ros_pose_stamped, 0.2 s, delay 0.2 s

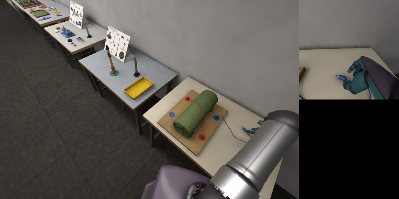R 630 -349 52, 39 33 -86, 64 -76 0, 16, tips 15 25 125, 15 69 125, 7 44 74, -10 40 66, -21 39 59. Base. Camera 13 180 896, 58 22 -79, 36 -93 0
pose: {position: {x: 0.6304, y: -0.3493, z: 0.0521}, orientation: {x: -0.906, y: -0.331, z: -0.247, w: 0.091}}
gripper: {position: 0.0163}
thumb: {thumb_x: 0.0152, thumb_y: 0.0250, thumb_z: 0.1247}
index: {index_x: 0.0150, index_y: 0.0687, index_z: 0.1254}
middle: {middle_x: 0.0067, middle_y: 0.0439, middle_z: 0.0741}
ring: {ring_x: -0.0102, ring_y: 0.0400, ring_z: 0.0663}
little: {little_x: -0.0213, little_y: 0.0391, little_z: 0.0595}
base: {forward: 0.0000, left: 0.0000, turn_left: 0.000}

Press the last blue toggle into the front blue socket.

pose: {position: {x: 0.6489, y: -0.3407, z: 0.0142}, orientation: {x: -0.869, y: -0.318, z: -0.356, w: 0.130}}
gripper: {position: 0.0162}
thumb: {thumb_x: 0.0153, thumb_y: 0.0250, thumb_z: 0.1248}
index: {index_x: 0.0149, index_y: 0.0685, index_z: 0.1253}
middle: {middle_x: 0.0066, middle_y: 0.0440, middle_z: 0.0742}
ring: {ring_x: -0.0103, ring_y: 0.0399, ring_z: 0.0663}
little: {little_x: -0.0216, little_y: 0.0391, little_z: 0.0588}
